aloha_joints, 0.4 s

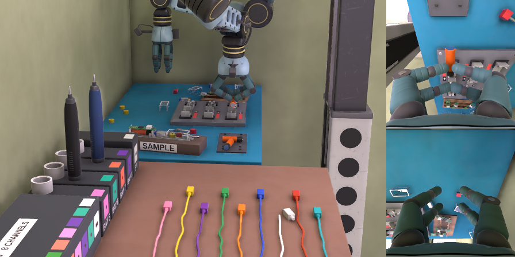R joints 8 2 3 94 1 -103 87, 441 -267 97, 0 -1 -100, 0 -100 1, 31, tips 18 -24 131, 19 24 131, -19 24 131, -19 -23 131. L joints 53 32 -114 122 -144 68 104, 205 47 69, 0 -14 -99, 100 -1 0, 4, tips 19 9 109, 19 -10 109, -19 -5 107, -19 5 107. Torso joints 905. Base. Camera 160 1763 526, 9 -95 -30, -100 -9 0
[0.921, 0.561, -1.995, 2.128, -2.518, 1.181, 1.824, 0.03, 0.019, 0.009, 0.109, 0.019, -0.010, 0.109, -0.019, -0.005, 0.107, -0.019, 0.005, 0.107, 0.146, 0.033, 0.059, 1.646, 0.016, -1.791, 1.513, 0.28, 0.018, -0.024, 0.131, 0.019, 0.024, 0.131, -0.019, 0.024, 0.131, -0.019, -0.023, 0.131, 0.905, 0.000, 0.000, 0.000]

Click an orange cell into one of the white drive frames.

[0.845, 0.323, -1.934, 1.898, -2.482, 1.196, 1.824, 0.00, 0.019, 0.002, 0.103, 0.019, 0.002, 0.099, -0.019, 0.002, 0.100, -0.019, -0.003, 0.100, 0.146, 0.032, 0.059, 1.645, 0.016, -1.791, 1.513, 0.28, 0.018, -0.024, 0.131, 0.019, 0.024, 0.131, -0.019, 0.023, 0.131, -0.019, -0.023, 0.131, 0.905, 0.000, 0.000, 0.000]
